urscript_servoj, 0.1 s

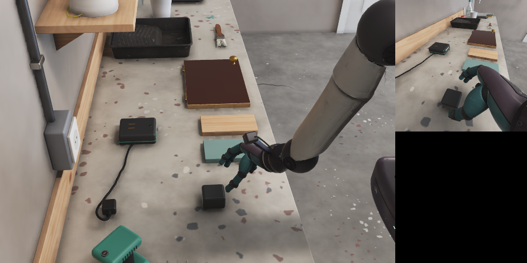R joints -14 38 -27 132 44 -30 54, 467 -170 110, 59 -2 -81, -1 -100 1, 76, tips 15 1 124, 24 92 126, 6 92 125, -10 40 66, -21 39 59. Torso joints 805. Camera 598 642 875, -5 -79 -61, -100 6 1
servoj([-0.2464, 0.6674, -0.4737, 2.3077, 0.7639, -0.5217, 0.9450])
rq_move(53)
set_thumb([0.015, 0.001, 0.124])
set_index([0.024, 0.092, 0.126])
set_middle([0.006, 0.092, 0.125])
set_ring([-0.010, 0.040, 0.066])
set_little([-0.021, 0.039, 0.059])
set_torso([0.805])

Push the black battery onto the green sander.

servoj([-0.1659, 0.7688, -0.4170, 2.2469, 0.6870, -0.5428, 1.0195])
rq_move(52)
set_middle([0.006, 0.093, 0.125])
set_little([-0.021, 0.039, 0.060])
